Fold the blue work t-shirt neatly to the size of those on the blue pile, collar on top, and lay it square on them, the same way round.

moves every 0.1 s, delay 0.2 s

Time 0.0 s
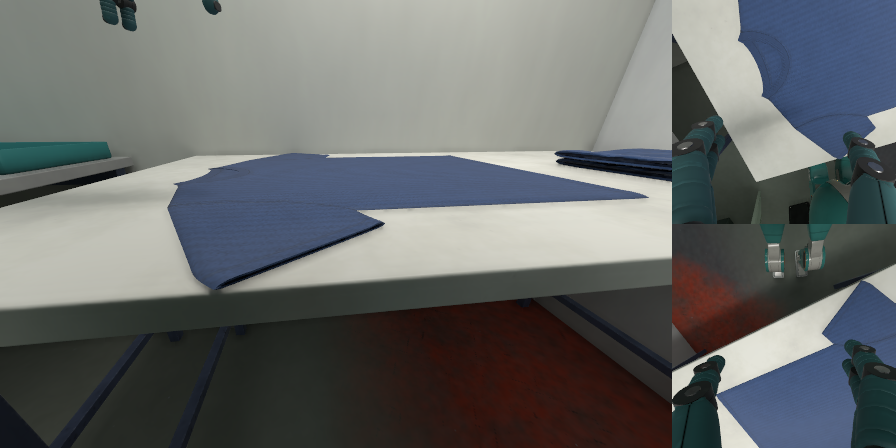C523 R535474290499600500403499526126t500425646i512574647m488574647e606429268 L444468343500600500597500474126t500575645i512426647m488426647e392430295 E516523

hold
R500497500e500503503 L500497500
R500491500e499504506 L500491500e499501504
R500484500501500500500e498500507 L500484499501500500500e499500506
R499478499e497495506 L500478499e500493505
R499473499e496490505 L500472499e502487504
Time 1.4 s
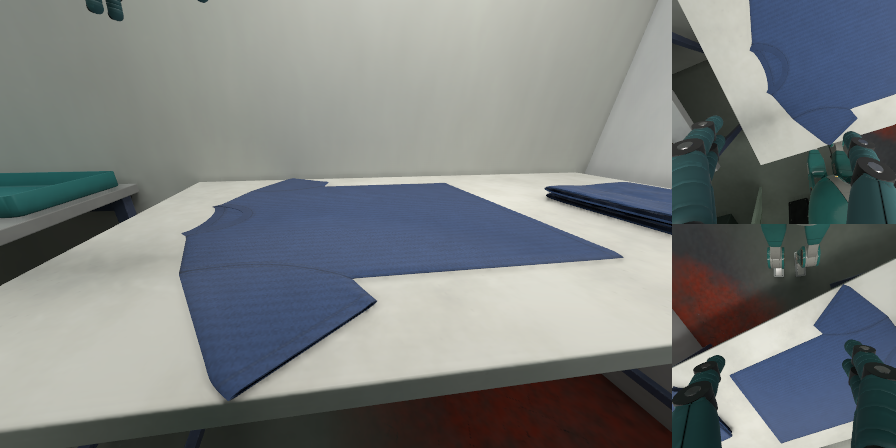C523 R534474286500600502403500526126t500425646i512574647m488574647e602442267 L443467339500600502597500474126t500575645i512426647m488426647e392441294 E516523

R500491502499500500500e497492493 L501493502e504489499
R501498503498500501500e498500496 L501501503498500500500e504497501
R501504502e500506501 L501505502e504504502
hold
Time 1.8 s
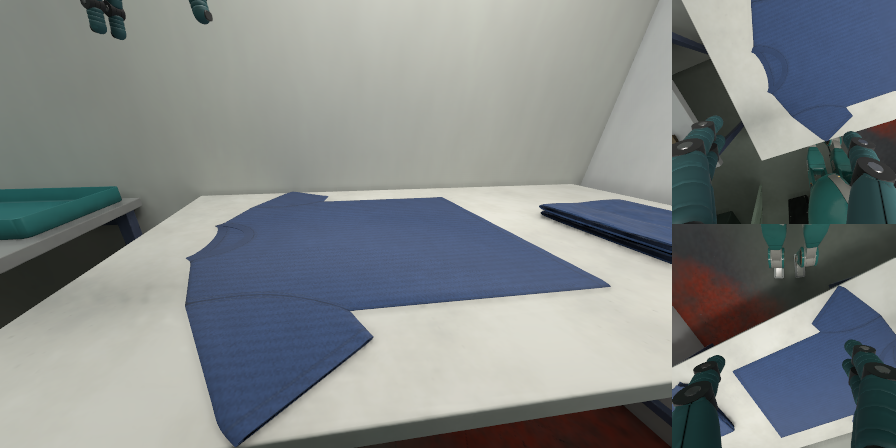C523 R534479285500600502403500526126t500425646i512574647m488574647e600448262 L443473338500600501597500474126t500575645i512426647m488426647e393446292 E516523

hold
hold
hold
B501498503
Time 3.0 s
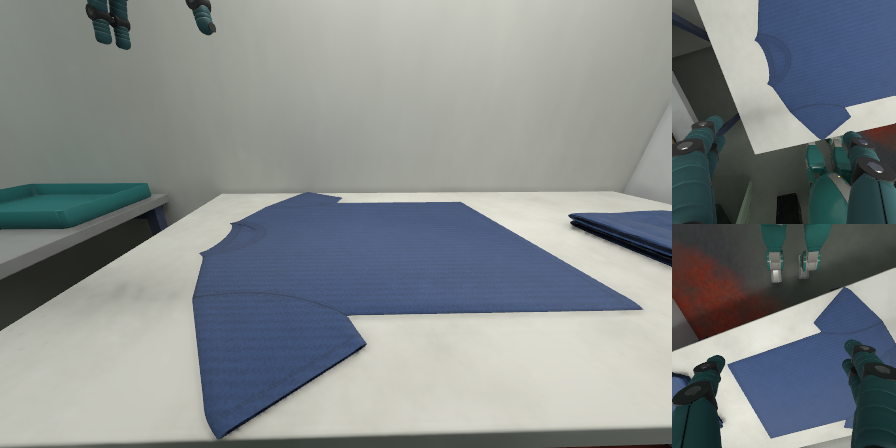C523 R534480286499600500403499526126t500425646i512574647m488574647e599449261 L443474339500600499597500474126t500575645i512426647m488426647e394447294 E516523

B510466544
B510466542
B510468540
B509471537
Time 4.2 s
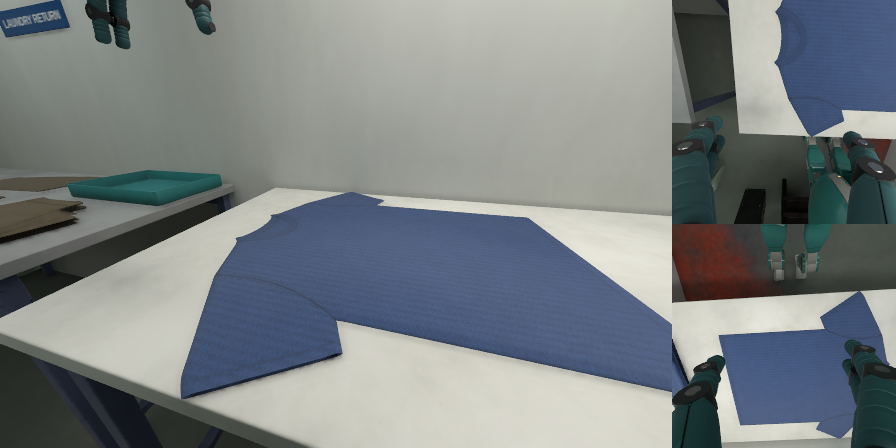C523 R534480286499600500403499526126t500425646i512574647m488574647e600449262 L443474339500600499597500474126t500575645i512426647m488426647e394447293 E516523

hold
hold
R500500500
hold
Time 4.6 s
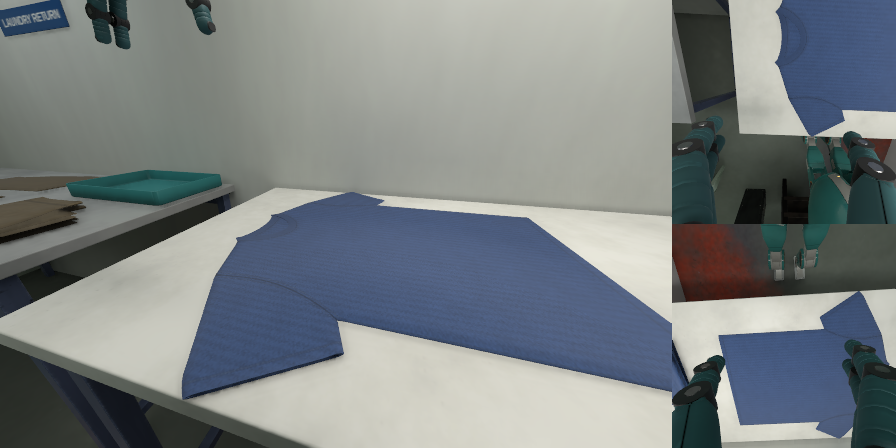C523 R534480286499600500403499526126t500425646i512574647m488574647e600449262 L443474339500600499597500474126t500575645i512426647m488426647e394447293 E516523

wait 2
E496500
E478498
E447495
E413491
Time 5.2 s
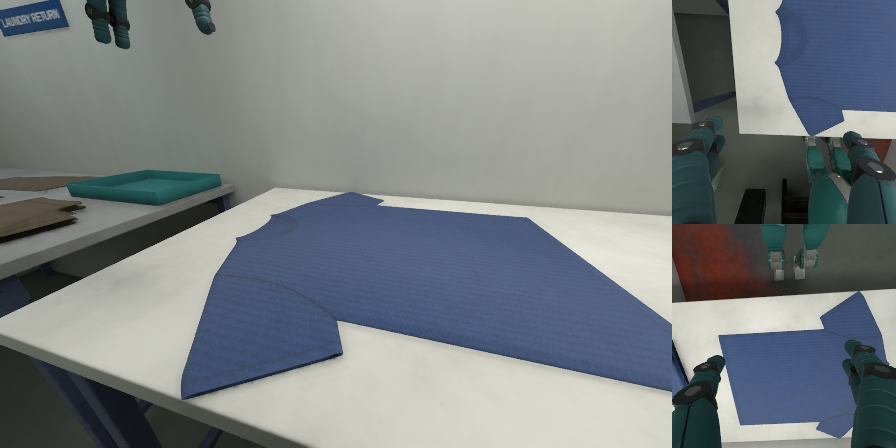C523 R534480286499600500403499526126t500425646i512574647m488574647e600449263 L443474339500600499597500475126t500575645i512426647m488426647e394447292 E516523

E386488
E372487
E373487
E389489
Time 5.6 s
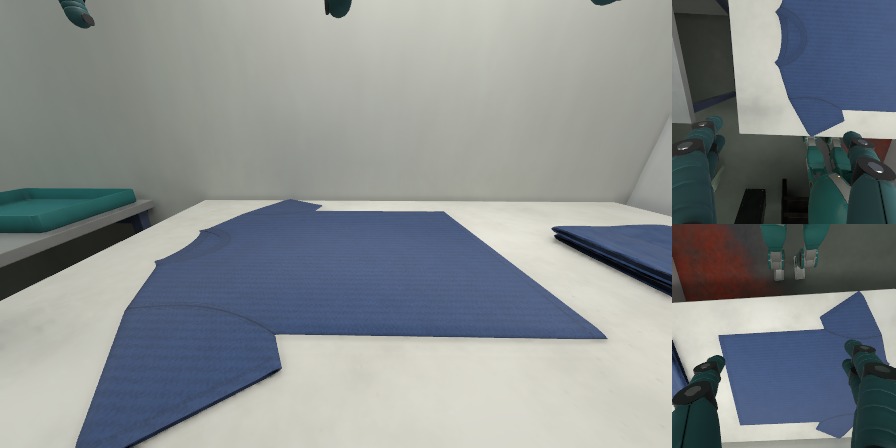C521 R514481293499600500400499494126t500425646i512574647m488574647e584450292 L411475315500600499600500506126t500575645i512426647m488426647e379448256 E498521

E419492
hold
hold
hold
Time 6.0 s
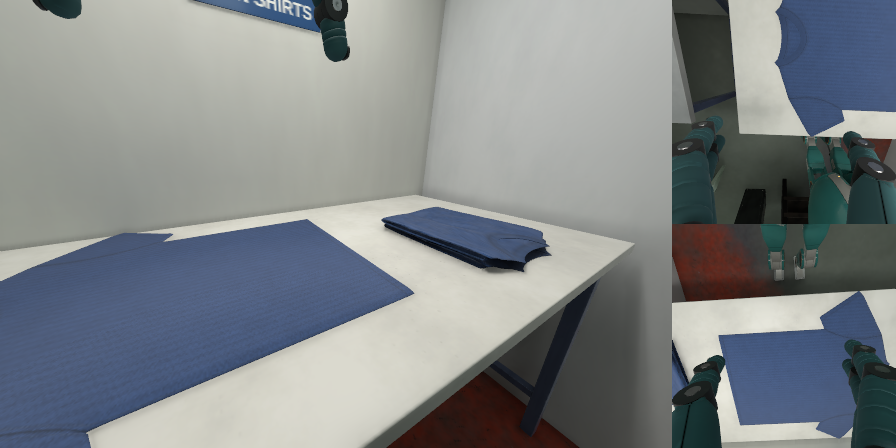C518 R481482292499600500415499447126t500425646i512574647m488574647e543451324 L380476261501600500585500553126t500575645i512426647m488426647e380449194 E469518

hold
hold
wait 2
R500501501500499500500t500506500i500494500m500494500 L500502500500499500500t500493500i500507500m500507500
R501503503500498500500t500512500i500488500m500488500e506496500 L500503501500498500500t500488500i500512500m500512500e500497498
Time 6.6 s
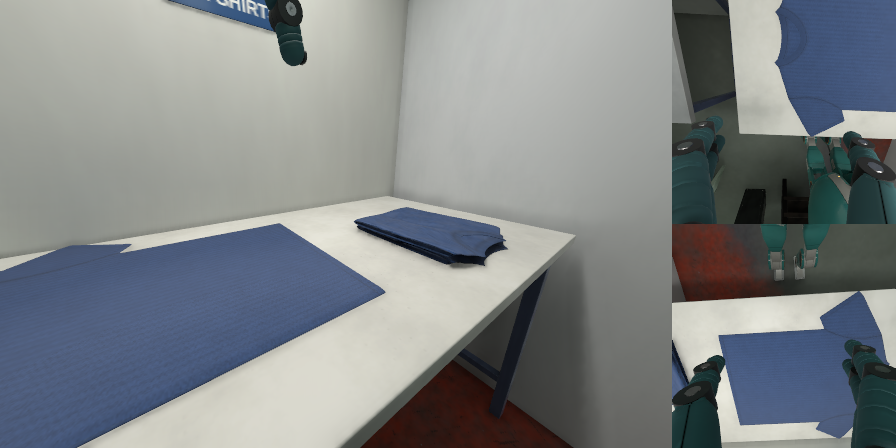C518 R477482290499600500419499441126t500425646i512574647m488574647e536451327 L378476253501600500581500559126t500575645i512426647m488426647e383449186 E465518

R503506506500496500500t500511500i500489500m500489500e510496501 L500506502500496500500t500489500i500511500m500511500e501496497
R504508509500494500500t500509499i500490499m500490499e511498502 L500509502500494500500t500491500i500511500m500511500e501497497
R505513512500492500500t500507500i500489500m500489500e514500503 L499513502500492500500t500493500i500511500m500511500e500498497
R505515515500490500500t500506500i500489500m500489500e517499503 L499515503500490500500t500494500i500511500m500511500e500498496
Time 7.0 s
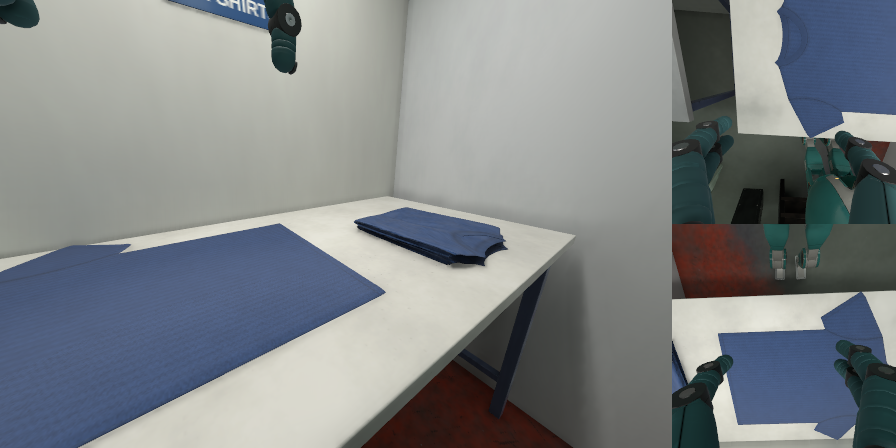C518 R477483291499600500420499439113t500434646i512564647m488564647e539450327 L378477253501600500579500561113t500566646i512436647m488436647e383448185 E465518

R506517519500488500500t500506500i500488500m500488500e520497502 L500519504500488500500t500494500i500511500m500511500e500500498
R508520521500486500500t500507500i500490500m500490500e520502503 L500523505500486500500t500494500i500510500m500510500
R509522523500484500500t500507500i500496500m500496500e519510504 L500525506500484500500t500493500i500504500m500504500
R509524525500483500500t500508500i500497500m500497500 L500526506500483500500t500492500i500504500m500504500
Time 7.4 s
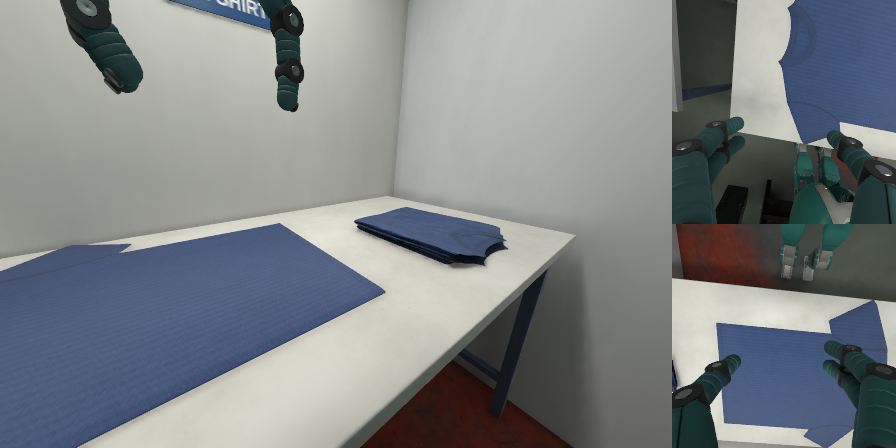C518 R479490298500600500431500427089t500444646i512550647m488550647e546450328 L378485255500600500569500573089t500556646i512450647m488450647e383448184 E465518

R509523525500483500500t500499500i500499500m500499500 L499525506501483500500t500497500i500501500m500501500
R509525525500483500500t500505500i500492499m500492499 L499527505500483500500t500496500i500508500m500508500
R509524525500483500500t500501500i500499500m500499500 L499527505500483500500t500499500i500501500m500501500
R509524525500483500500t500505500 L499526506500483500500t500496500
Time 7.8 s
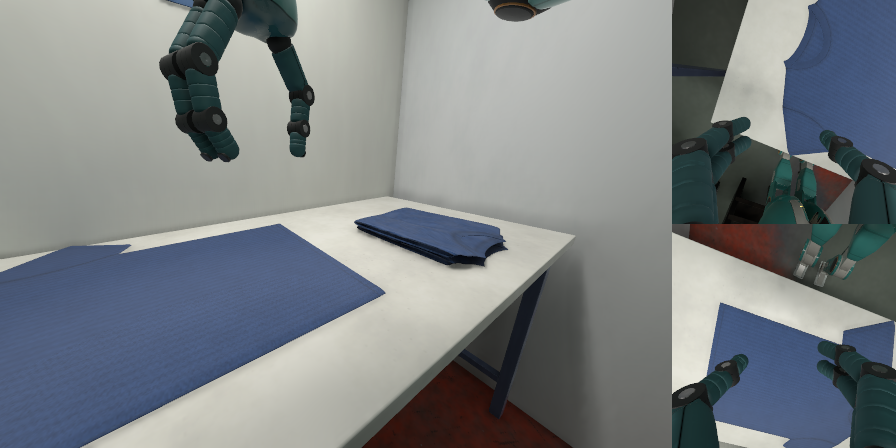C518 R483501309500600499451499413076t500451646i512544647m488544647e554456330 L378496257500600500548500588075t500548646i512456647m488456647e382451184 E465518

R509524525500483500500t500507499i500496500m500496500 L500526506500483500500t500492499i500505499m500505499
R509524525501483500500t500503500i500501500m500501500 L500527506500484500500t500483497i500513498m500513498
R509524524501483500500 L499526506501484500500t500500499i500498500m500498500
R509524524500483500500 L499526505500483500500
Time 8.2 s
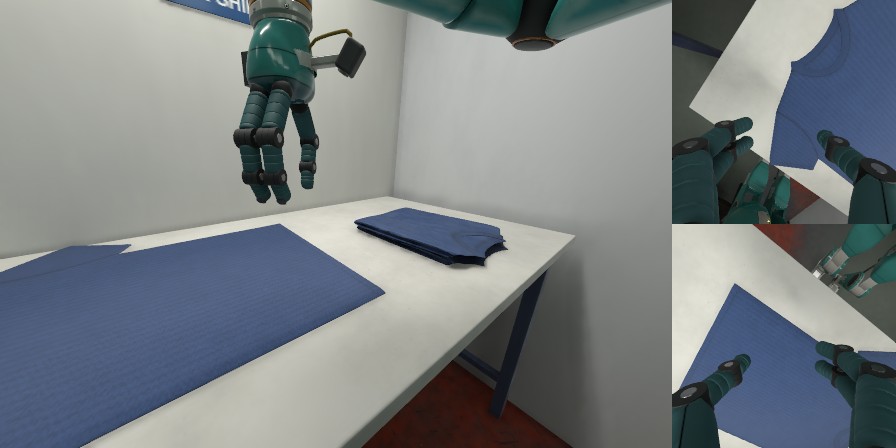C518 R487512320500600499476499403069t500456646i512542647m488542647e561463331 L377508259501600499523500597068t500544646i512459647m488459647e382455186 E465518

R509524525500483500500 L500526505500483500500t500508501
R509524525500483500500 L500527506500483500500
R509524525501483500500 L499526506500483500500
R508524525501483500500 L499526506500483500500
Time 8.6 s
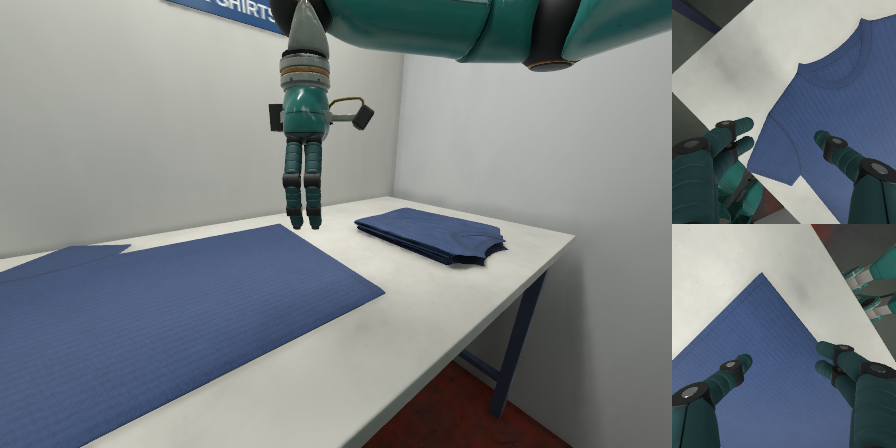C518 R490521330500600499498499400069t500456646i512542647m488542647e566468331 L377518262500600499501501600066t500542645i512459647m488459647e381460188 E465518

R509524525500483500500 L500526505500483500500
R509524525500483500500 L499526505500484500500
R509522523500484500500 L499525506501485500500
R508521522501485501500 L500523505500485501500
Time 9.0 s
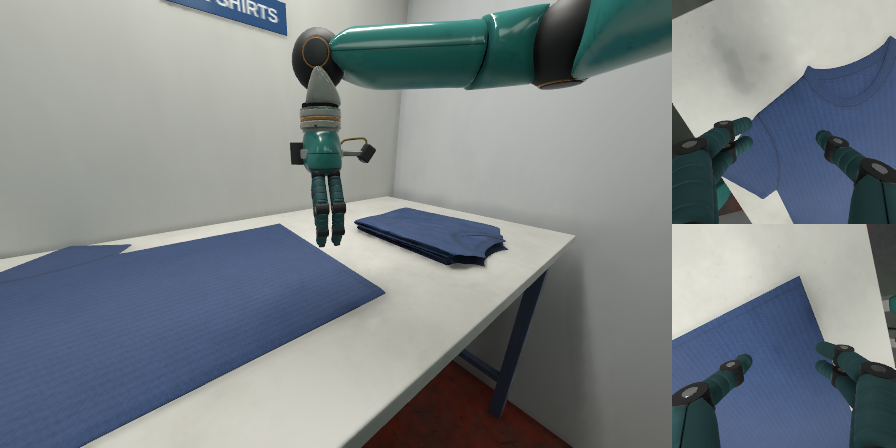C518 R495533343500600500528499404070t500456646i512543647m488543647e568473331 L377532264501600499472501596070t500544645i512457647m488457647e381465191 E465518

R506518519501487501500 L500520504500487501500
R506516516500489500500 L500517504500489500500
R504512513500491500500 L499514503500491500500
R503510510501493500500 L500511502500493500500
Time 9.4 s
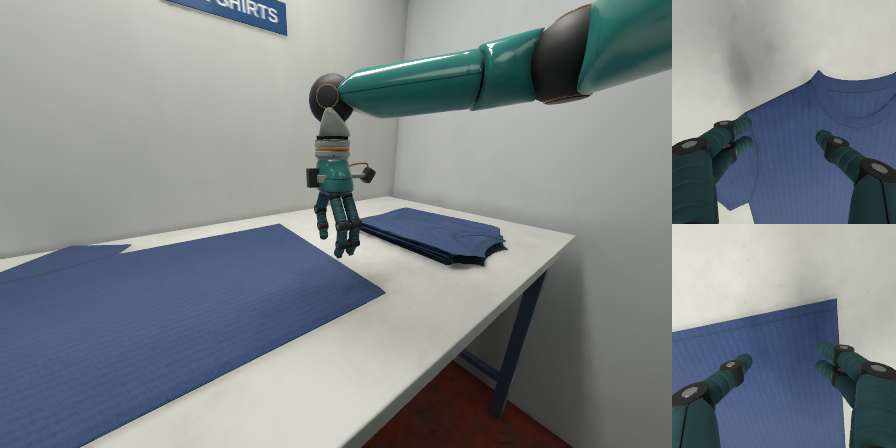C518 R498542352500600500548500413070t500456646i512543647m488543647e569477331 L377542267500600500451500587070t500544645i512457647m488457647e381470194 E465518

R503507507501495500500 L500507502501496500500
R502504504 L500504501501498500500
R501501501500499500500 L500502500500499500500
R500500500
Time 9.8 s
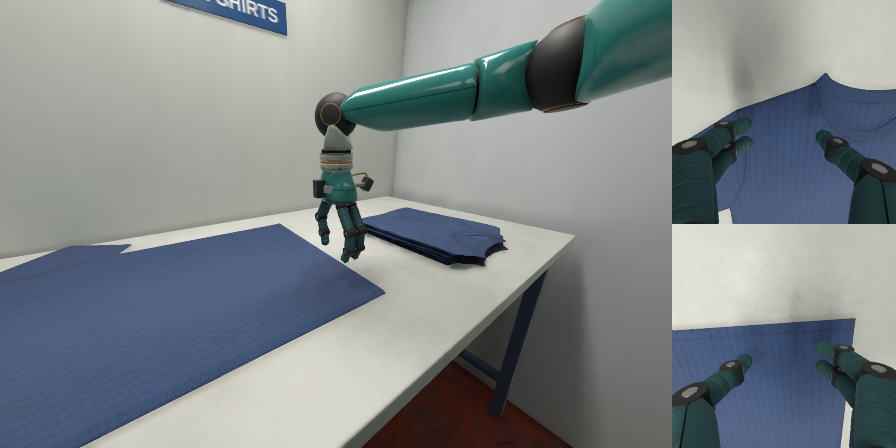C518 R500547357500600500558500419070t500456646i512543647m488543647e569479331 L376547268500600500442500582070t500544645i512457647m488457647e381472195 E465518

hold
hold
E502500
E519504
E548510
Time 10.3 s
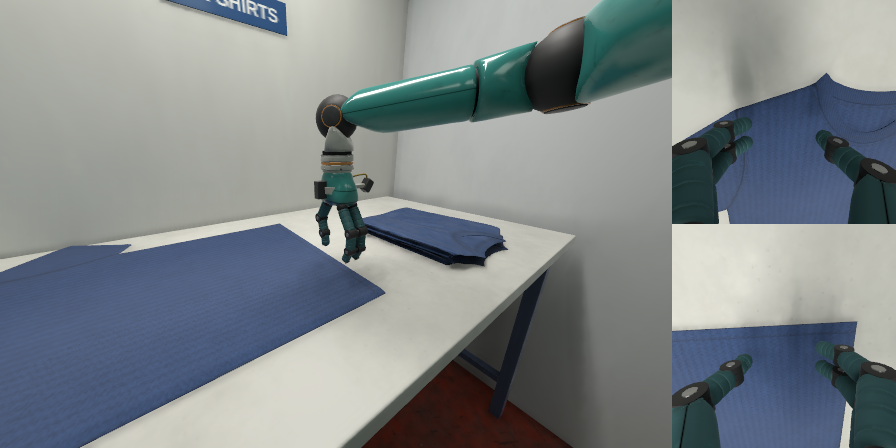C518 R500547358500600500559500419070t500456646i512543647m488543647e569480331 L376548268500600500441500581070t500544645i512457647m488457647e381473195 E465518

E580516
E602520
E606521
E591518
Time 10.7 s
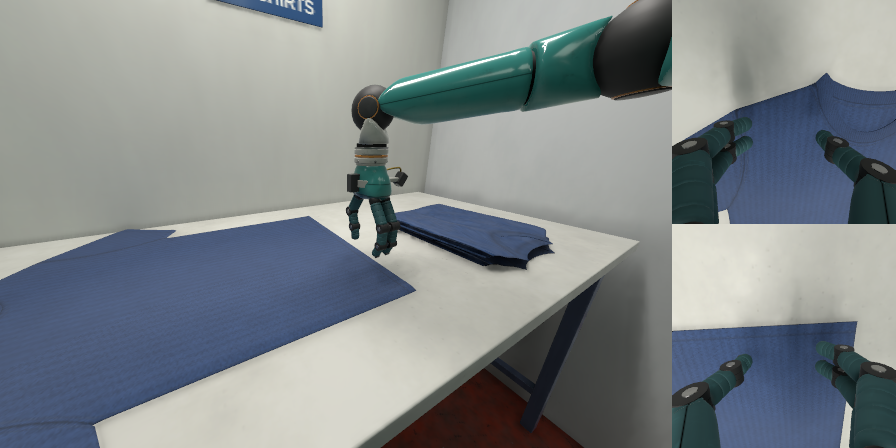C519 R521547356500600500545500410070t500456646i512543647m488543647e585479318 L385547288500600500456500590070t500544645i512457647m488457647e377472216 E475520

E559512
hold
hold
hold
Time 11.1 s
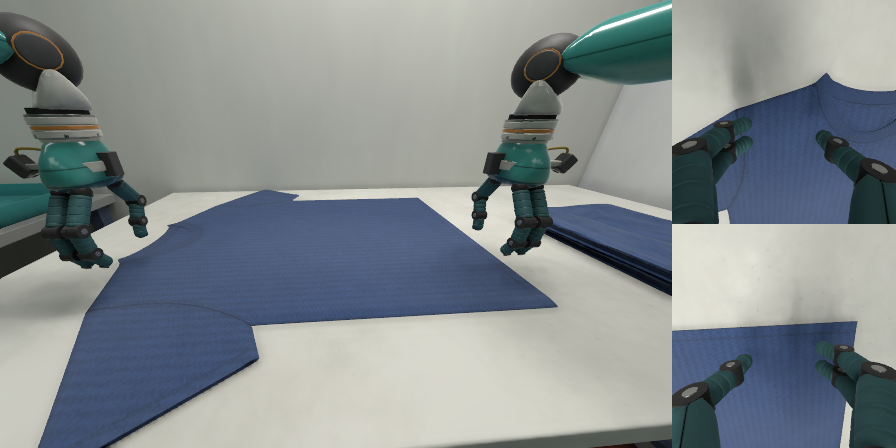C524 R567545339500600500508500400070t500456646i512543647m488543647e613477280 L415545327500600500492500600070t500544645i512457647m488457647e382470262 E496524

hold
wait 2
R500502500 L500502500
R500505500 L500505500
R499509500 L500509500
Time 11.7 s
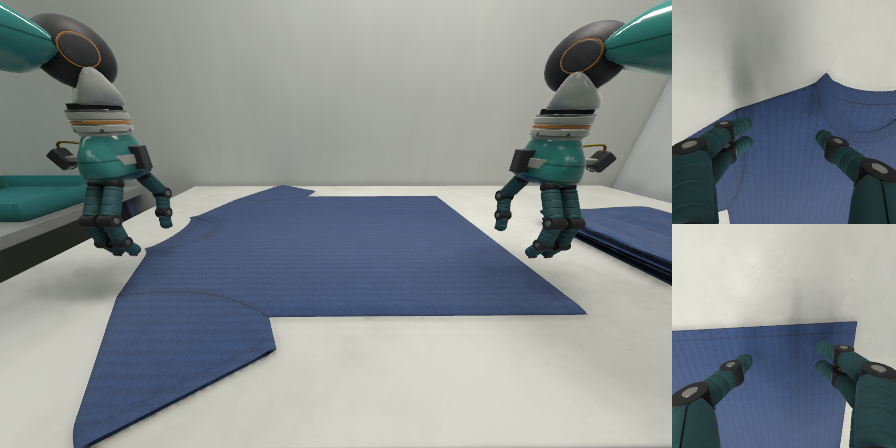C525 R575545335500600500502500400070t500456646i512543647m488543647e616477273 L422545332500600500499500600070t500544645i512457647m488457647e384470270 E500525

R499512499 L500512499
R499513499 L499513499500499500500
R499513500 L499512500
R498513500 L499512500
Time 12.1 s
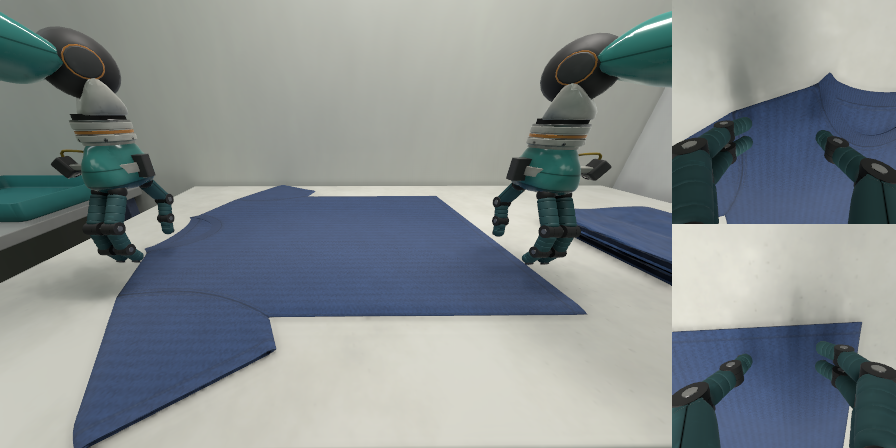C525 R574548334500600500502500400070t500456646i512543647m488543647e615479273 L422548332500600500499500600070t500544645i512457647m488457647e384472270 E500525

R499513499 L499513499
R499510499 L500510499
R499506500 L500506500
R500503500
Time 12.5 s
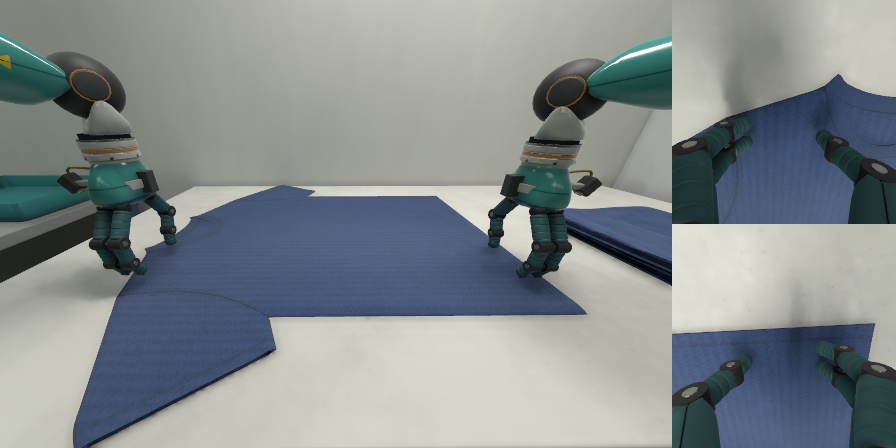C525 R574554334500600500502500400070t500456646i512543647m488543647e615482273 L421554331500600500498500600070t500544645i512457647m488457647e385474271 E500525

hold
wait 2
L500501500
R500502500 L500502500
R500503500 L500503500
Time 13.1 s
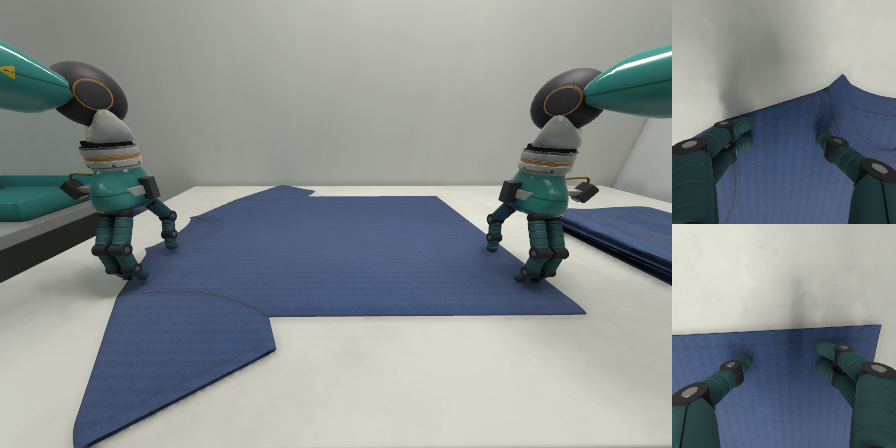C525 R574556334500600500502500400070t500456646i512543647m488543647e614482273 L421555331500600500498500600070t500544645i512457647m488457647e385475271 E500525

R500504500 L500504500
L500504500
Rt500500499 L500503501
L500503501
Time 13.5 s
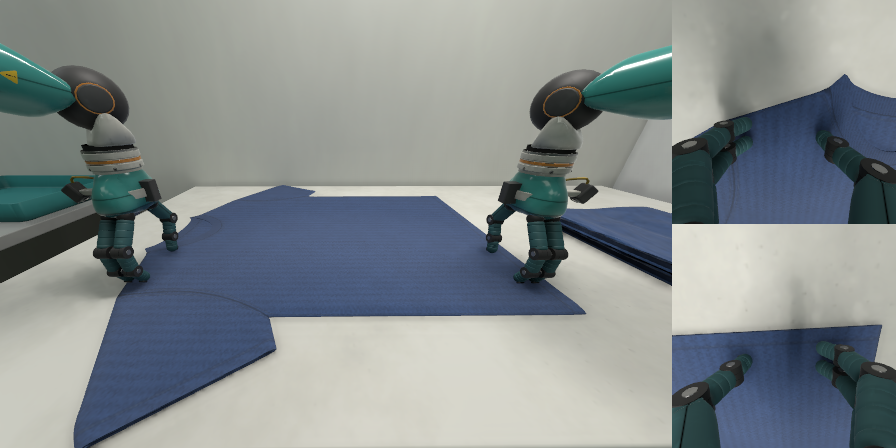C525 R574556334500600500502500400070t500456646i512543647m488543646e614483273 L421557331500600500498500600070t500544645i512457647m488457647e385476271 E500525

L500504500
hold
R500503500 L500503500
hold
hold
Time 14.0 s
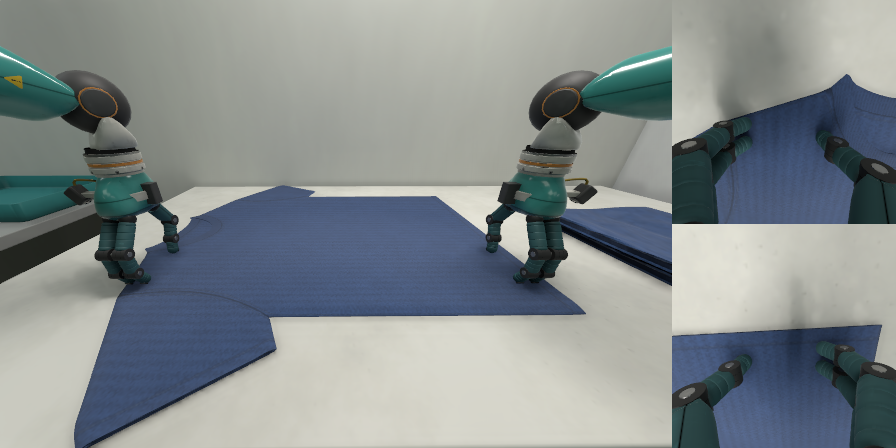C525 R574556334500600500502500400070t500456645i512543646m488543646e614483274 L421558332500600499498501600070t500544645i512457647m488457646e385476271 E500525

Rt500500501 L500502500
Rm500501501
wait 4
R500503500500500500500t500505500i500495500m500495500 L500503500500500500500t500495500i500505500m500505500
R500503500498500500500 L500503500499500500500
Ri500495500 L500503501498500500500t500495500i500505500m500505500
Rt500505500i500495500m500495500 Lt500495500i500505500m500505500
Rt500505500i500495500m500495500 Lt500495500i500505500m500505500
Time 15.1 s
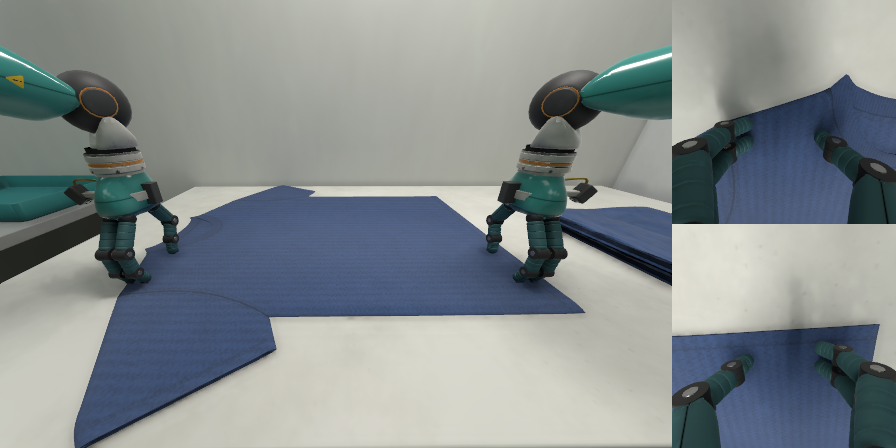C525 R574556335500600499501499400065t500458646i512540646m488541647e614483274 L421557332500600499498501600065t500542645i512459646m488459646e386476272 E500525

R501504499t500505500i500495500m500495500 Lt500495500i500505500m500505500
Rt500505500i500495500m500495500 Lt500495500i500505500m500505500
Rt500505500i500495500m500495500 Lt500495500i500505500m500505500
Rt500505500i500495500m500495500 Lt500495500i500505500m500505500
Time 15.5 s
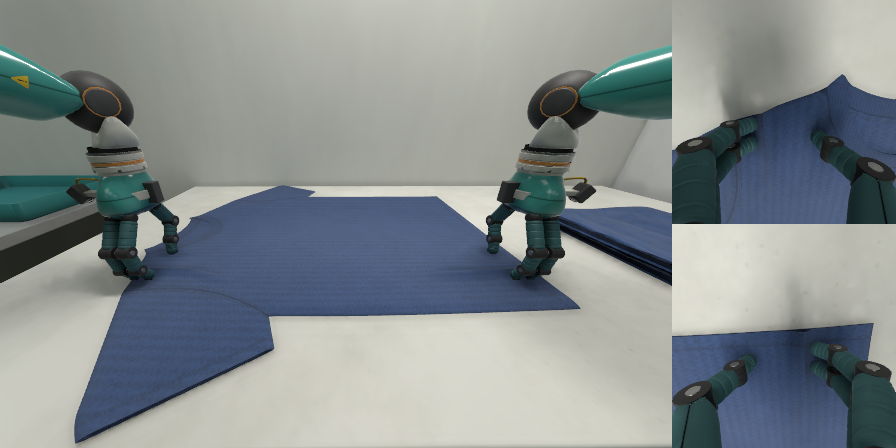C525 R573556335500600499501499400057t500461646i512535647m488536647e614483274 L422557332500600498498502600056t500538645i512465647m488464646e386476272 E500525

Rt500505500i500495500m500495500 L500504499t500495500i500505500m500505500
Rt500505500i500495500m500495500 Li500505500m500505500
Rt500505500i500495500m500495500 Lt500495500i500505500m500505500
Rt500505500i500495500m500495500 Li500505500m500505500
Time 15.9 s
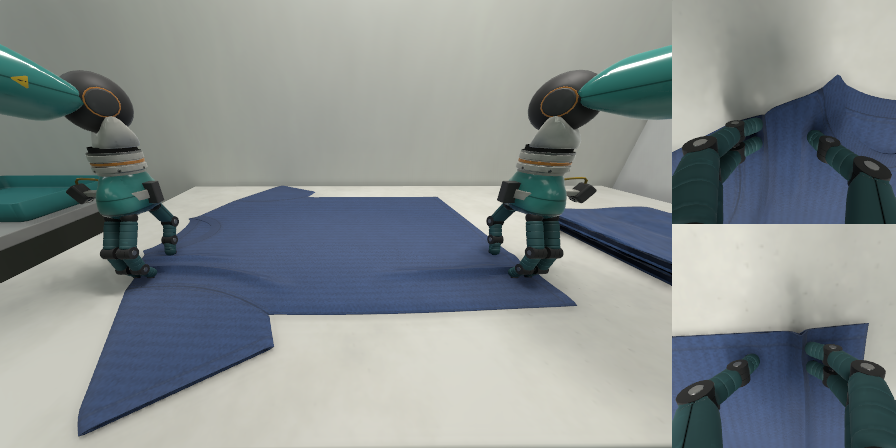C525 R574556335500600499502499400049t500465646i512530647m488531647e614483274 L422557332500600498498502600047t500534645i512470647m488469646e386477272 E500525

Rt500505500i500495500m500495500 Lt500496500i500505500m500504500
R500503499t500505500i500495500m500495500 Lt500496500i500505500m500504500
Rt500505500i500495500m500495500 Lt500496500i500505500m500504500
Rt500505500i500495500m500495500 L499503499t500496500i500505500m500504500
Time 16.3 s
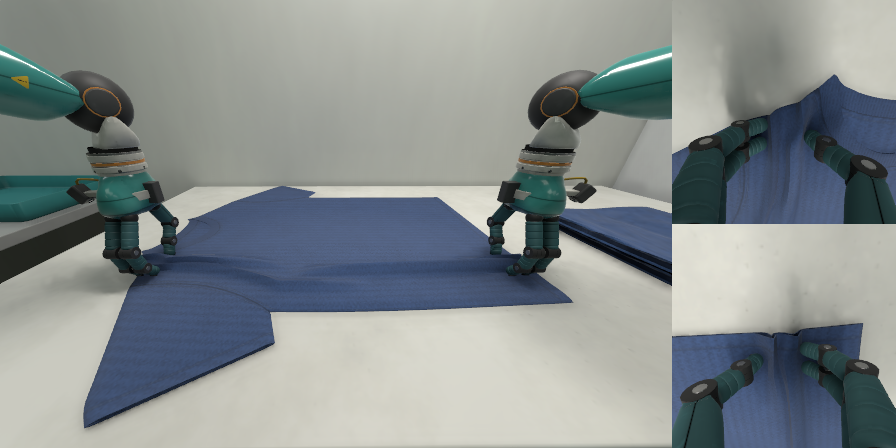C525 R574556335500600499502499400039t500469646i512525647m488526647e614483274 L422557332500600498498502600039t500530645i512475647m488474646e386477272 E500525

R500504500t500505500i500495500m500495500 Lt500496500i500505500m500504500
Rt500505500i500495500m500495500 Lt500496500i500505500m500504500
Rt500505500i500495500m500495500 L499504499t500496500i500505500m500504500
Rt500505500i500495500m500495500 Lt500496500i500505500m500504500
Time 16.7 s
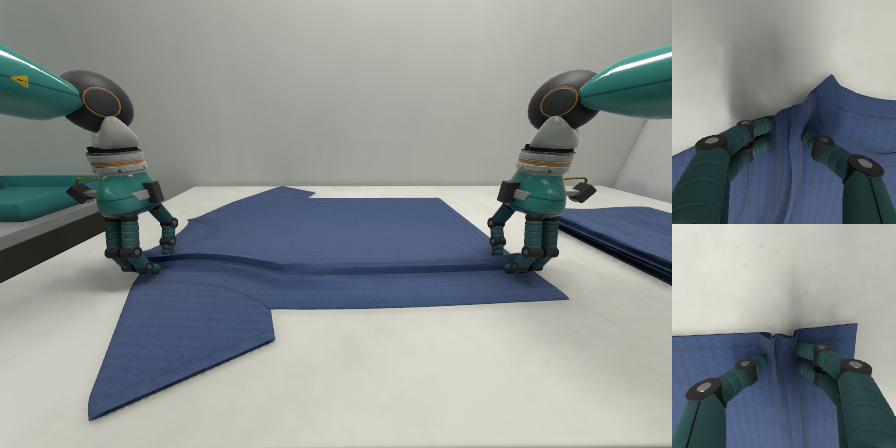C525 R573556335500600499501499400029t500474646i512519647m488521647e614483274 L422557332500600498498502600030t500527645i512480647m488479646e386476272 E500525

Rt500505500i500495500m500495500 Lt500496500i500505500m500504500
R501504499t500505500i500495500m500495500 Lt500496500i500505500m500504500
Rt500505500i500495500m500495500 Lt500496500i500505500m500504500
Rt500505500i500495500m500495500 Lt500496501i500505500m500504501
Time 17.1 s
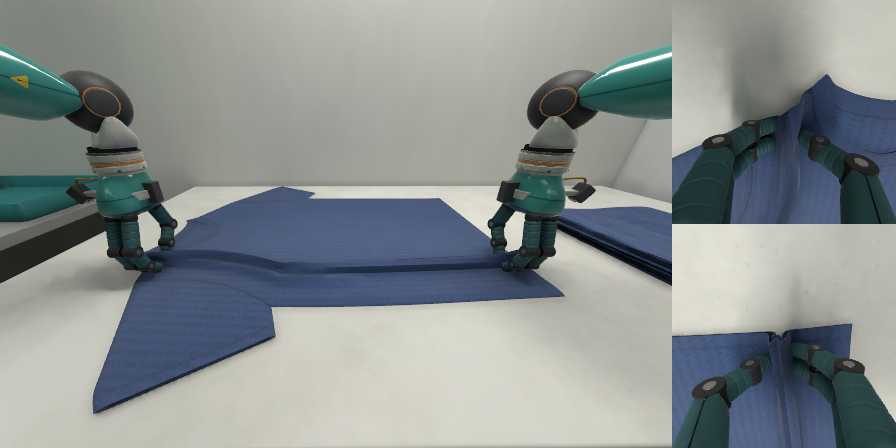C525 R573556335500600499501499400018t500479645i512513647m488515647e614483274 L421557332500600498498502600021t500523645i512486647m488483646e386476272 E500525

Rt500505500i500495500m500495500 Lt500496501i500505500m500504501
Rt500505500i500495500m500495500 Lt500496500i500505500m500504500
Rt500505500i500495500m500495500 Lt500495500i500505500m500505500
Rt500500499i500494500m500494500 Lt500495500i500505500m500505500
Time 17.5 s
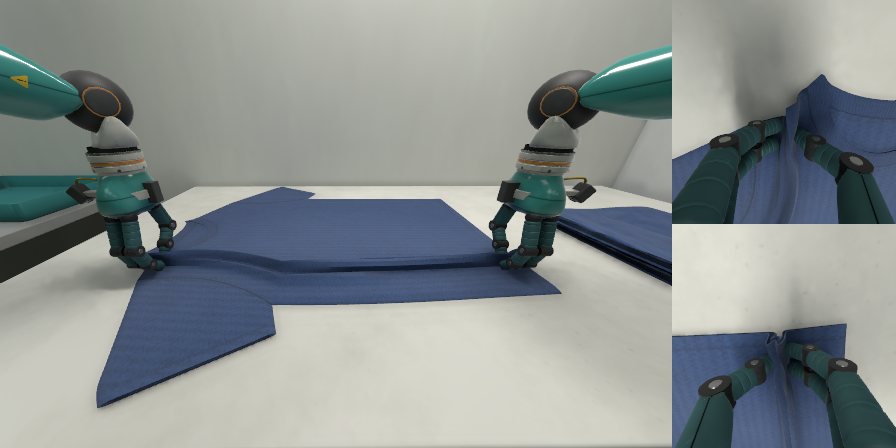C525 R573556335500600499502499400008t500484645i512508647m488510647e614483274 L422557332500600498498502600012t500519646i512491647m488488647e386476272 E500525

R501504499t500500499i500494499m500494499 Lt500495500i500506500m500505500
Ri500494499m500493499 Lt500500499m500506500
Rt500508498i500495498m500495498 Lt500500499i500505499m500506499
Rt500519492i500487493m500488493 Li500502499m500507499
